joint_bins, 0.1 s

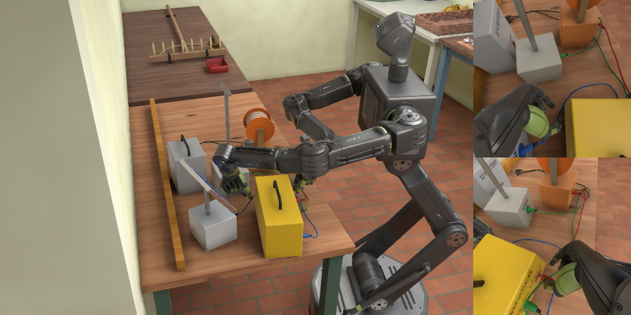R joints 75 -9 -97 103 -128 111 27, 366 113 904, 48 42 -77, 15 -90 -40, 17, tips 15 24 124, 15 69 126, 6 44 73, -10 40 66, -22 39 60. L joints 84 19 -94 45 113 -82 -30, 546 134 902, -51 18 -84, -39 82 42, 16, tips 15 -25 124, 15 -68 125, 6 -44 75, -10 -40 66, -21 -39 60. Torso joints 427. Base. Camera 578 1468 1891, 0 -85 -53, -100 2 -3

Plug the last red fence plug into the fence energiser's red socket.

126 125 128 125 128 130 132 45 128 128 128 128 128 128 128 128 128 128 128 128 128 128 128 128 128 128 128 128 128 128 44 128 128 128 128 128 128 128 128 128 128 128 128 128 128 128 128 128 128 128
